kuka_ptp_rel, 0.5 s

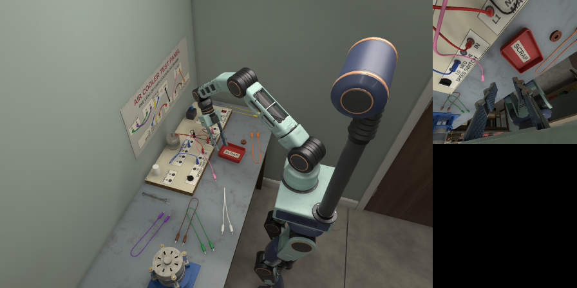R joints 23 56 -8 77 9 79 -1, 437 -202 129, -43 28 -86, -54 -84 0, 44. Torso joints 429. Base. Camera 89 813 1245, 24 -65 -72, -95 -32 -2

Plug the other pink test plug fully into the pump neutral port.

PTP_REL {A1 -0.46, A2 8.40, A3 3.08, A4 -3.16, A5 10.24, A6 7.11, A7 12.19}
